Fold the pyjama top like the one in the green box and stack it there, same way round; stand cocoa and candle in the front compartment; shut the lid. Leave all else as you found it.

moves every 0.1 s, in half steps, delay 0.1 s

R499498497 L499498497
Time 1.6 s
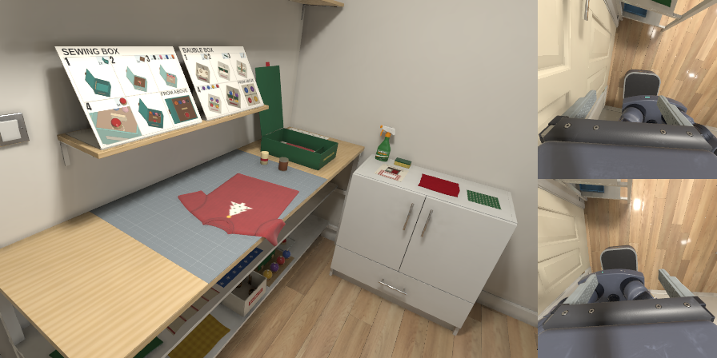C527 R369579268500600500591500459110e381553198 L292579313500600500591500459110e246553258

B501499501
B502495502
B504490505
B506485508
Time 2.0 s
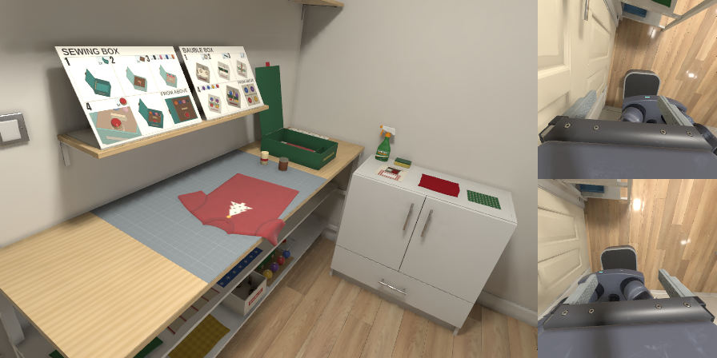C527 R370579269500600500591500459110e382553199 L293579313500600500591500459110e247553258

B509480510
B511475512
B514470515
B515466517
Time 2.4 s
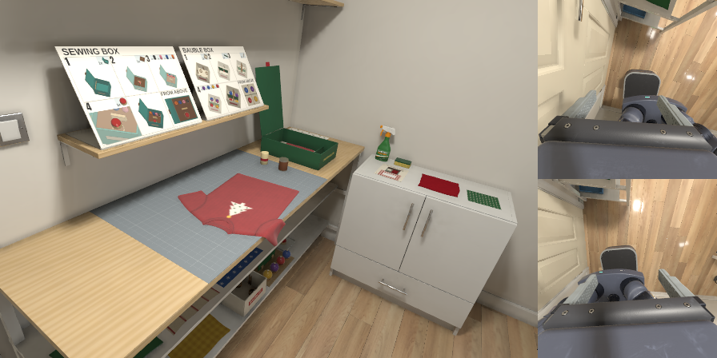C527 R378579271500600500593500462110e391553201 L299579313500600500592500462110e254553257

R501500498 B518461520
B520457522
B521454523
B522450525
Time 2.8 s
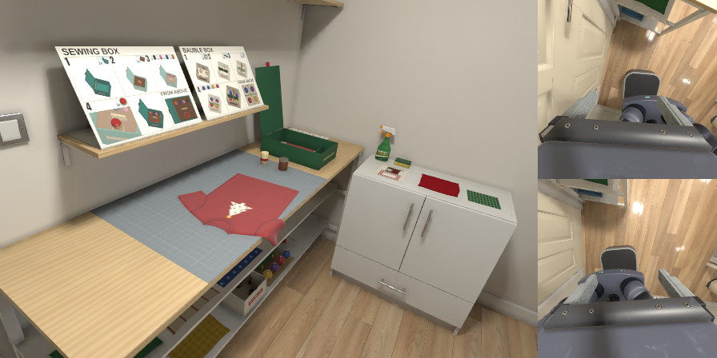C527 R392579276500600500595500468110e408553206 L311579312500600500595500467110e269553254

B525446528
B527443529
B528441530
B528438531
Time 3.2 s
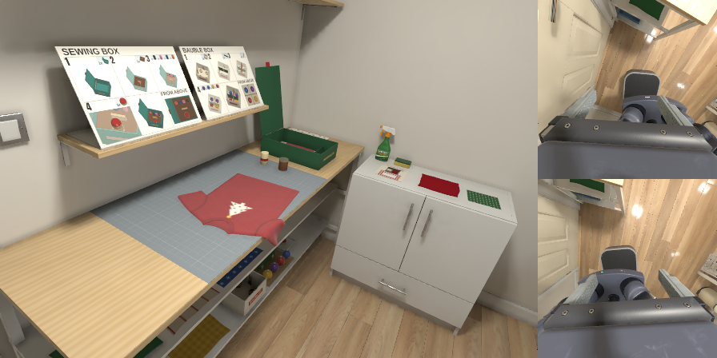C527 R411579283500600500597500475110e432553215 L328579313500600500597500475110e289553252

B530435533
B531433534
B533431535
B532432534
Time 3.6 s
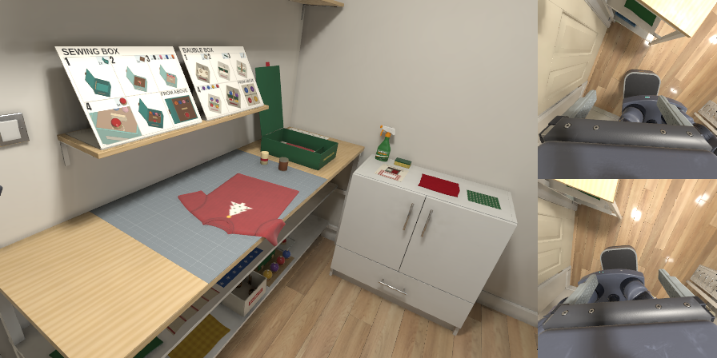C527 R433579294500600500599500485110e460553228 L347579316500600500599500485110e314553251

B532431535
B533429536
B533431535
B533431536
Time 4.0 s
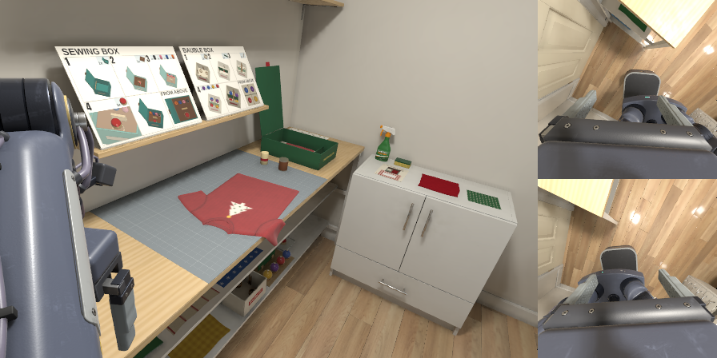C527 R453579306500600500600500494110e488553245 L365579320500600500600500494110e341553253

B532432535
B531433534
B531434533
B530435533
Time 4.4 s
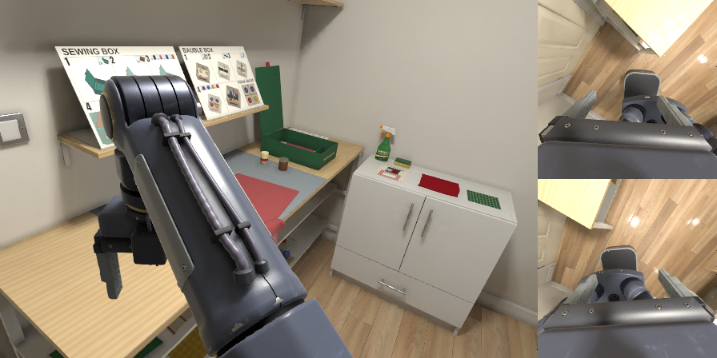C527 R475579324500600500600500505110e515553265 L386579328500600500600500505110e368553258

B529437532
B528440531
B527442529
B525445528
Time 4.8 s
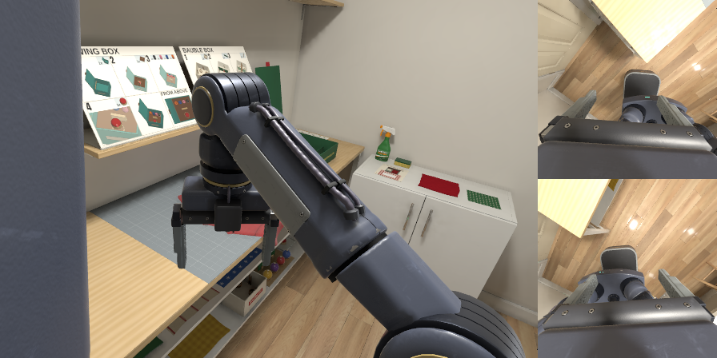C527 R492579340500600500599500515110e537553285 L403579336500600500599500514110e391553265

B523450525
B521454524
B520457522
B517462519
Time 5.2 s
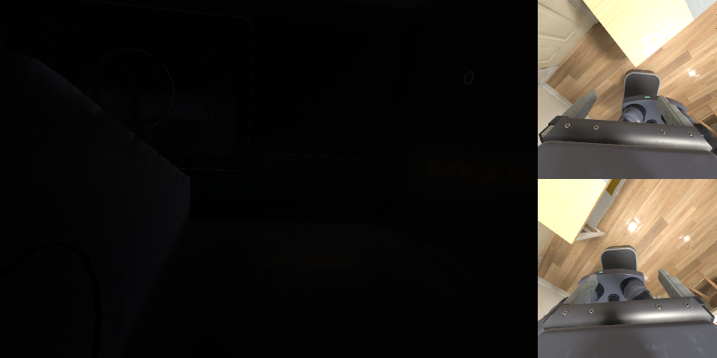C527 R504579355500600500598500522110e554553304 L416579344500600500598500522110e410553272

L497500496 B516464517
B514469515
B512474513
B509480511
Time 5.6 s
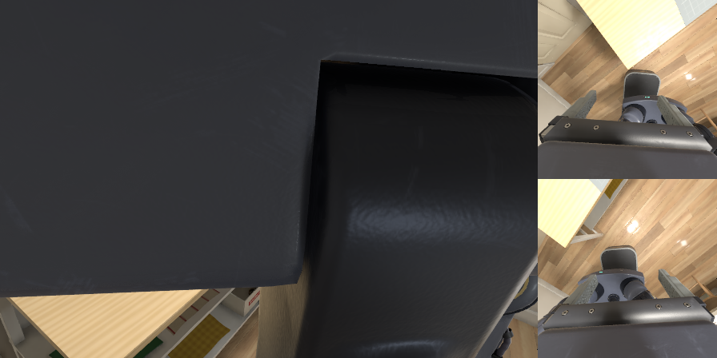C527 R512579365500600500596500527110e565553317 L425579349500600500596500526110e423553278

B507484508
B505489505
hold
B501498502
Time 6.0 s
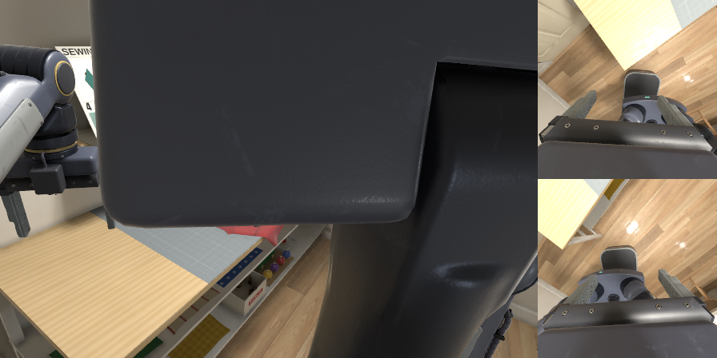C527 R515579369500600500596500529110e570553323 L428579352500600500596500528110e429553281

B502495503
B504490505
B507485507
B509480510
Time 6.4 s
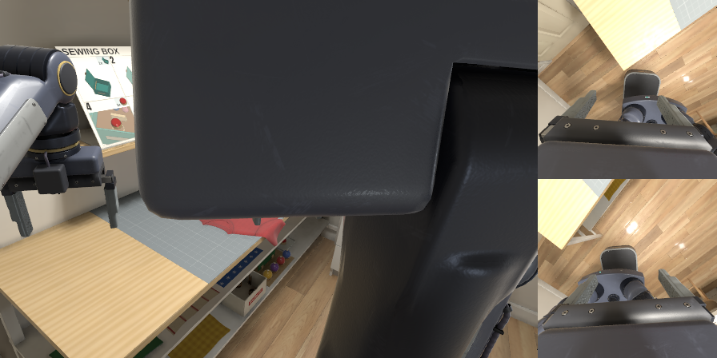C527 R516579371500600500596500530110e571553325 L429579353500600500596500529110e430553281

B511475513
B513471515
B516467517
B518462519
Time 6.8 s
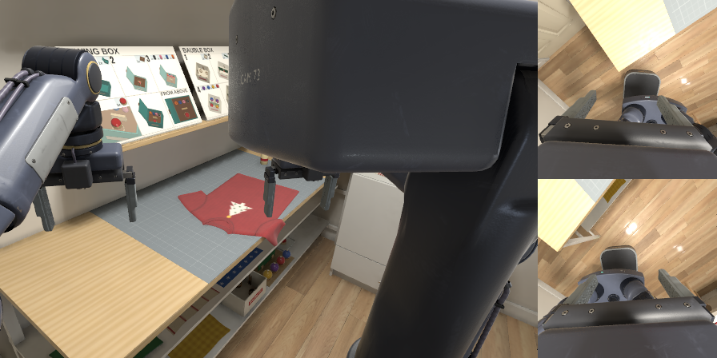C527 R521579379500600500594500533110e578553335 L435579358500600500594500533110e438553286

B520457522
B522453524
B523451525
B525447527
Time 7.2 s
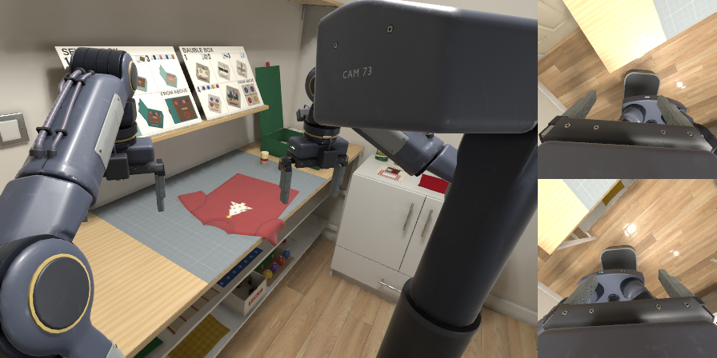C527 R530579393500600500592500539110e588553352 L445579367500600500592500539110e452553295

B527443529
B528441530
B529438532
B530437533
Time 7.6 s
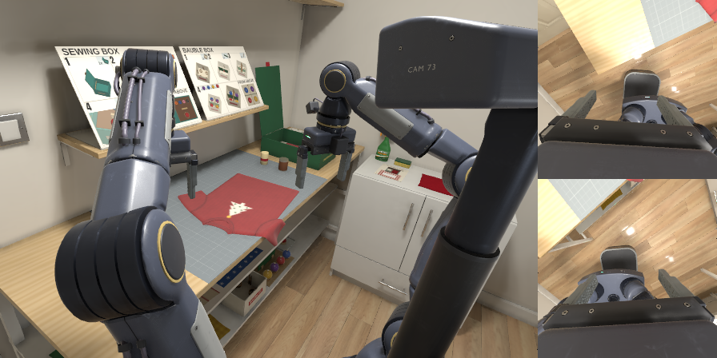C527 R539579413500600500588500547110e600553376 L457579379500600500588500547110e470553308

B532434534
B533432534
B533432534
B533431536
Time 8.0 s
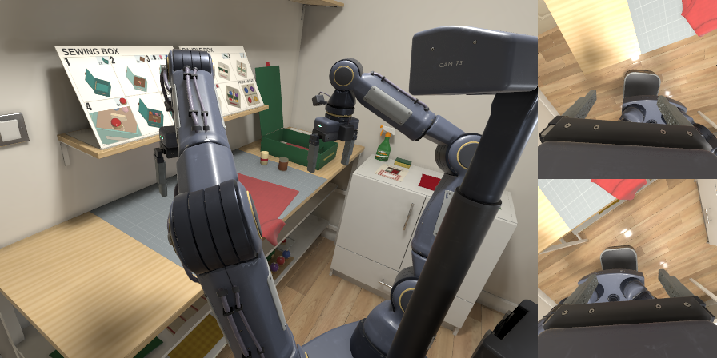C527 R548579437500600500583500556110e612553406 L469579395500600500583500555110e489553325

B534430536
B534429537
B533431535
B533432535
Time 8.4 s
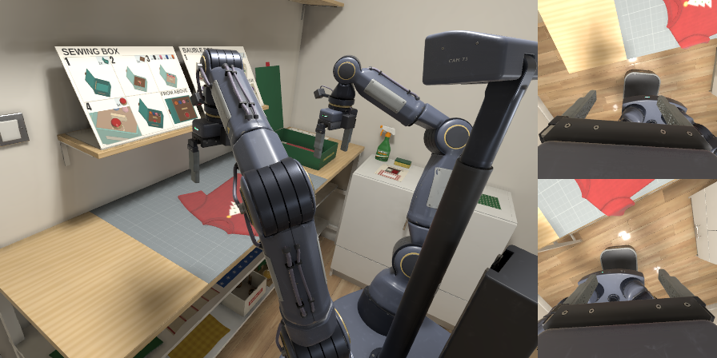C527 R553579459500600500578500563110e621553438 L479579410500600500578500563110e507553345

B533432535
B532433535
B531435533
B529439531
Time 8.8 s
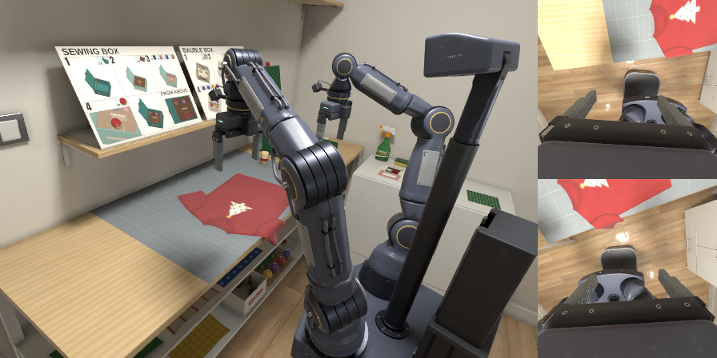C527 R558579488500600500570500572110e627553471 L490579431500600500570500571110e523553366

B529440531
B527443529
B526445528
B524449526
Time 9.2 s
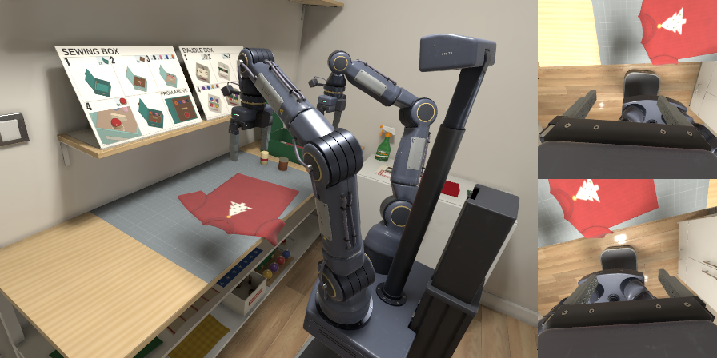C527 R559579510500600500563500577110e629553500 L496579447500600500564500577110e535553386

B523452524
B521456522
B518460520
B516465518
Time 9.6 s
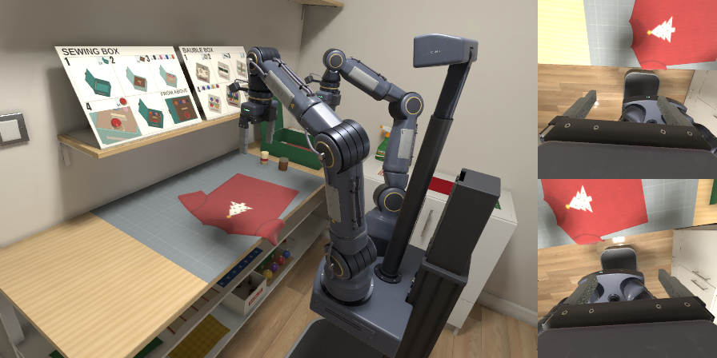C527 R558579528500600500558500582110e629553523 L500579461500600500558500581110e544553403

B514469516
B512474514
B510478511
B508483508
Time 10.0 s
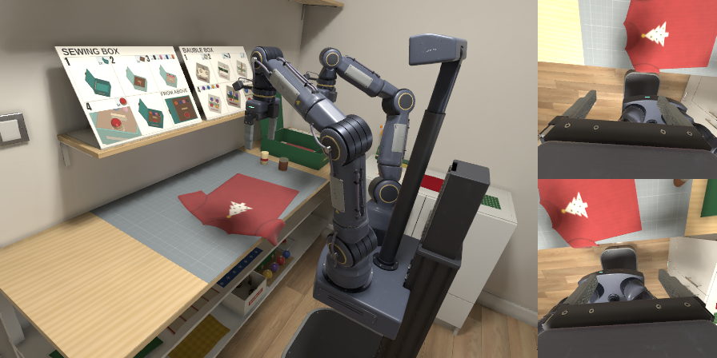C527 R557579539500600500554500584110e628553539 L502579469500600500554500584110e549553414

B505488506
B503494504
hold
hold
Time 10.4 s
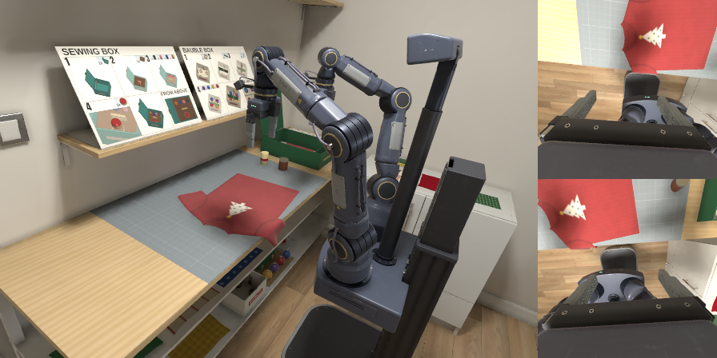C527 R557579542500600500553500585110e628553545 L503579472500600500553500585110e550553419

hold
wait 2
R503500499
Re504492500 L503500499e502492496
R503500499e507484499 Le504484493
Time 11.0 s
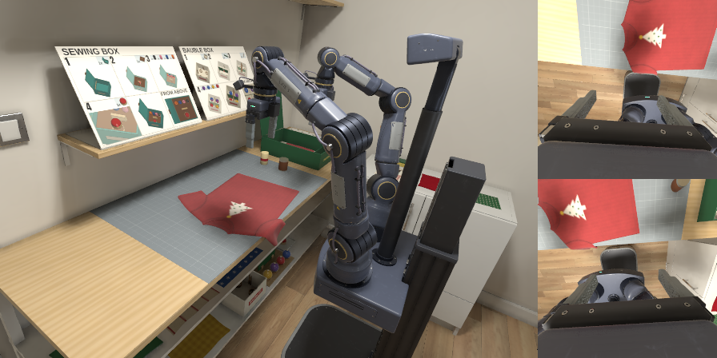C527 R556579542500600500553500585110e628553545 L502579472500600500553500585110e550553419

Re509476500 Le504476491
Re511472501 Le507472490
Re512468499 L501500498e507468490
Re513464500 Le508464488
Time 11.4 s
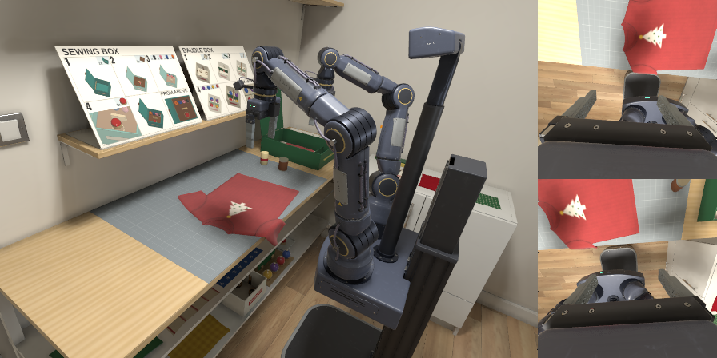C527 R557579542500600500553500585110e629548545 L502579472500600500553500585110e551548417

Re513460500 L503500499e506460487
Re512458499 Le505458489
Re512458499 Le507458490
Re509458500 Le506458492
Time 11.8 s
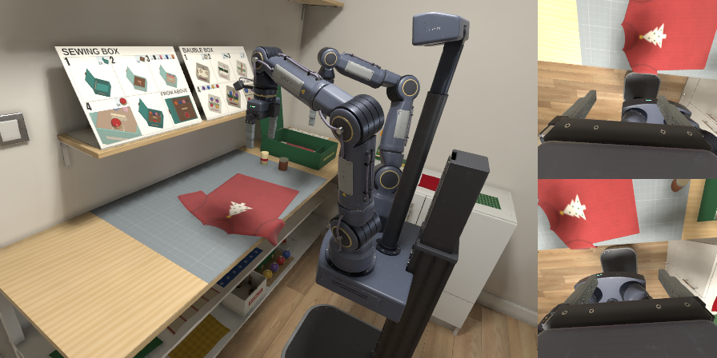C527 R556579542500600500553500585110e632540544 L502579471500600500553500585110e553540415

Re507458499 Le504458493
Re507458499 Le503458495
Re505460498 Le503460495
Re504464500 Le502464496
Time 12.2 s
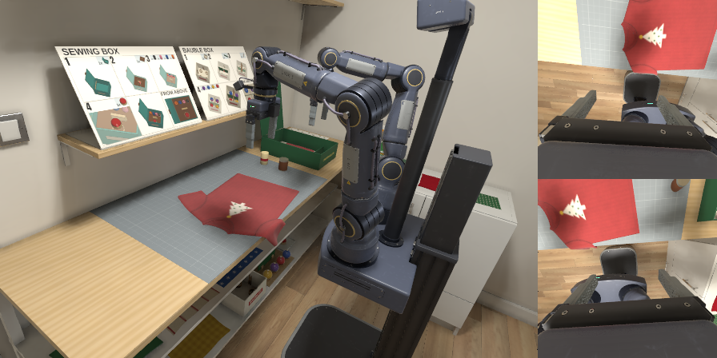C527 R557579542500600500553500585110e634531544 L502579472500600500553500585110e554531414

Re502468501 Le501468498
Re502474501 L503496499e501474498
R503496499 Le501482498
R503496499
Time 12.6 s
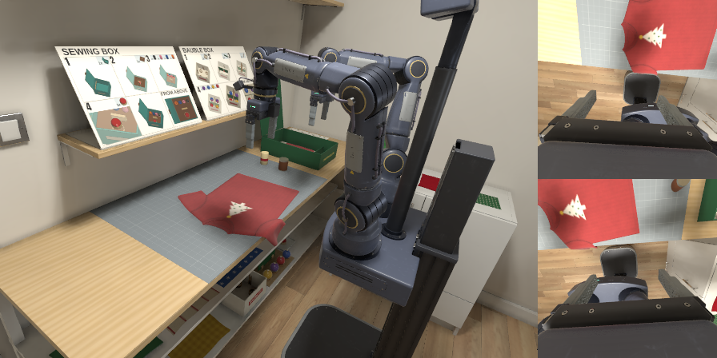C527 R556579542500600500553500585110e634524544 L502579472500600500553500585110e554525413

hold
hold
hold
R500506500500494500500 L503506499500504500500
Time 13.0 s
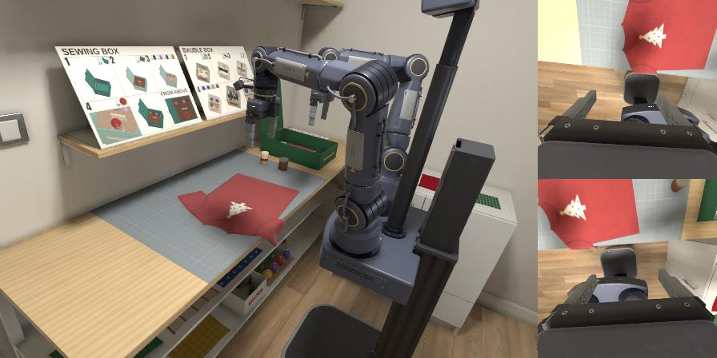C527 R556579542500600500553500585110e635524544 L502579472500600500553500585110e554524413

R498516504500490500496 L500516500500510500496
R496526509500486500500 L499524502500514500500
R495530511500482500493 L498530504500516500493
R493536510500478500500 L498534504500518500500
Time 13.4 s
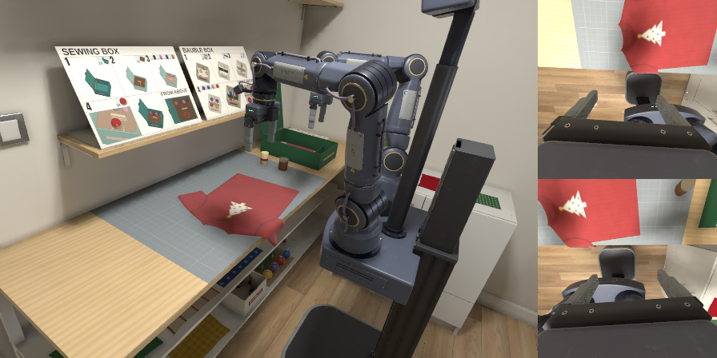C527 R555583543500600500546500589103e634524545 L502583472501600500559500581103e554524413

R492540512500476500496 L498538504500520500496
R491544513500472500500 L497544505500524500500
R488546514501470503497 L497548505502526501497
R488552516501468503500 L497552505502528501500
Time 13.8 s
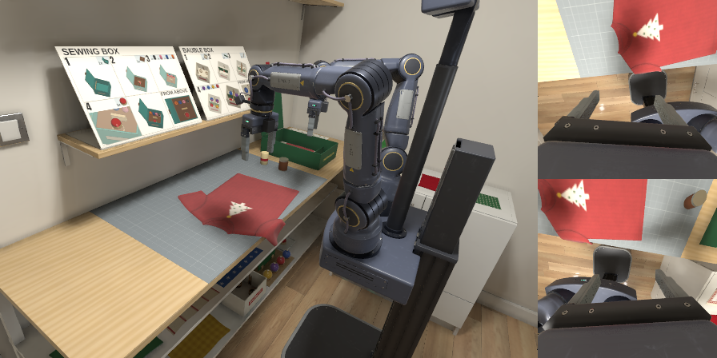C527 R553592546501600500528500596096e631524546 L501592473501600500571500570096e552524415

R488552516500470500496 L497550505500528500496
R488552516500468500500 L496552507499528502500
R488552516500468500496 L496552509499526502496
R489552517500468500500 L496552507500526500500
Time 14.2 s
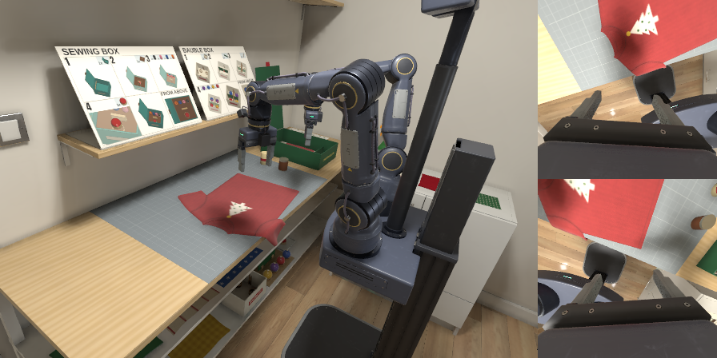C527 R550602549500600500508500600092e626525548 L500602475501600500582500557092e549524417

R489550517500470500496 L497550505502528501496
R488550516501470503500 L496550504502528501500
R488550516501470503497 L497550505500526500497
R488550516500470500500 L496550507500526500500
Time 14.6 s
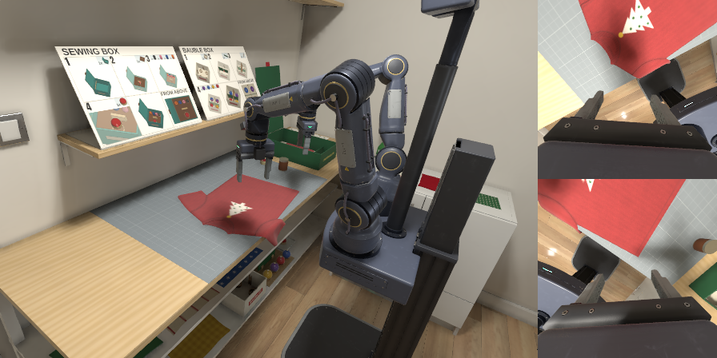C527 R547615553500600500483500599081e620526552 L498615476500600500593500537081e545525420

R488554516500468500496 L496552507500528500496
R488552516500468500500 L495550506500526500500
R488550514502470501496 L497552505500526500496
R488550516502470501500 L497552505502528501500
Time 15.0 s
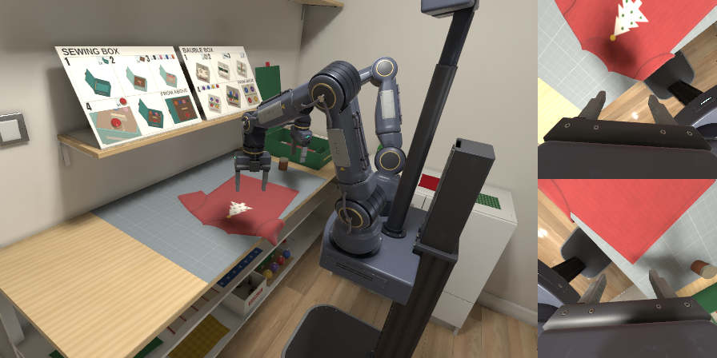C527 R544626557501600499461501592073e613529556 L497626478501600500598499518073e540527425

R488552516500468500496 L496552507502528501496
R488550516499470502500 L495550506499526502500
R488550516499470502497 L496550507499526502497
R489550517502468501500 L497550505502526501500
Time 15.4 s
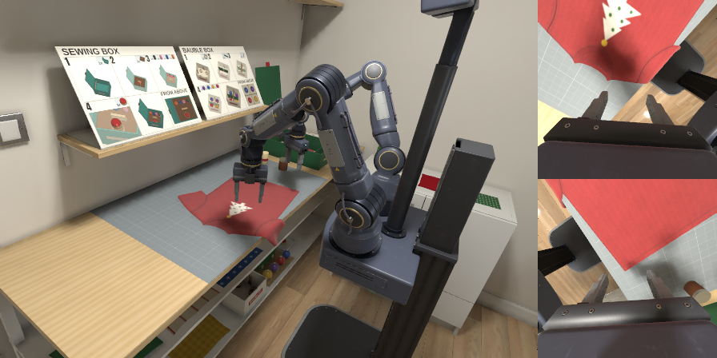C527 R541637561500600499441501581066e606534561 L496637479500600500600500498066e533529429

R488552516502468501496 L497550505502526501496
R486552515500470500500 L495550506500528500500
R488548516500470500497 L496550507500526500497
R490546515500472500500 L495548506500524500500
